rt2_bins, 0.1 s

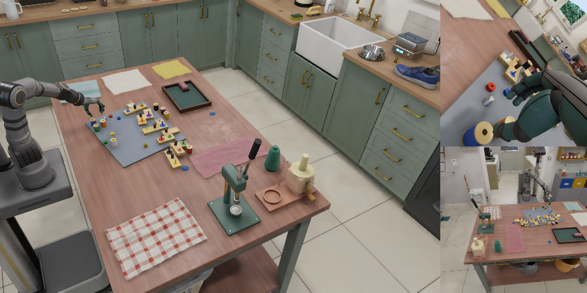R 387 243 82, 12 2 -99, 98 13 13, 37, tips 13 14 104, 20 64 105, 5 65 106. Base. Camera 223 -1269 1084, 39 65 -65, 87 -48 4

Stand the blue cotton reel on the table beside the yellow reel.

0 125 128 124 128 128 128 136 128 128 128 128 128 128 128 128 128 128 128 128
